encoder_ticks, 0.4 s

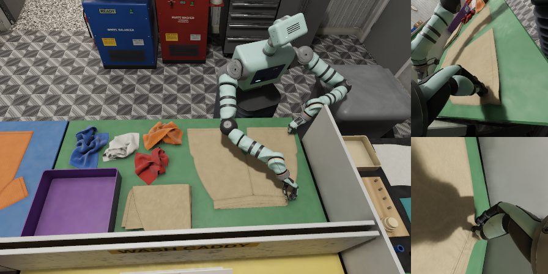R joints 71 39 -46 63 61 -48 -16, 758 -185 815, 51 -31 -81, 57 82 4, 0, tips 15 36 103, 18 49 106, 3 45 104. L joints 64 54 -56 123 90 -69 19, 416 49 814, 0 0 -100, -21 98 0, 0, tips 12 -49 101, 18 -38 104, 3 -41 105. Torso joints 161. Base. Camera 1019 -783 1953, -52 25 -81, 37 93 5
2857,2488,1524,2766,2742,1498,1862,0,15,36,103,18,49,106,3,45,104,2775,2662,1408,3453,3077,1263,2261,0,12,-49,101,18,-38,104,3,-41,105,161,0,0,2048

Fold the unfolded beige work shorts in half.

2858,2486,1524,2763,2743,1499,1861,0,16,57,93,16,29,98,4,39,101,2788,2671,1415,3461,3096,1259,2268,0,16,-62,93,15,-25,97,4,-32,100,161,0,0,2048
